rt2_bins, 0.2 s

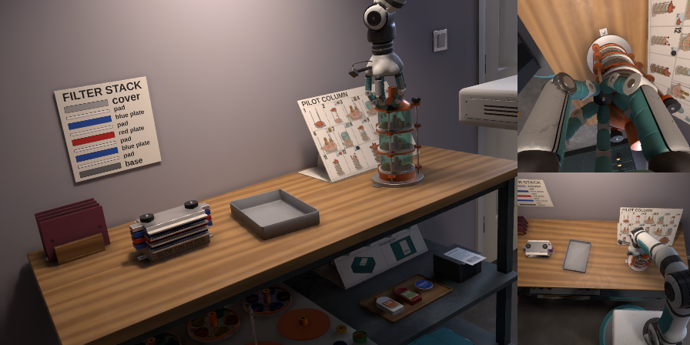R 513 78 260, 7 -13 -99, 38 -91 15, 24, tips 0 -20 145, 15 -13 145, 17 11 146, -13 17 147, -20 3 144. Base. Camera -537 1117 515, 84 -46 -28, -51 -85 -12

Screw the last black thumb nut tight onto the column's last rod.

0 127 129 140 128 128 129 209 128 127 128 129 128 128 129 129 128 127 129 128 127 127 128 128 128 128
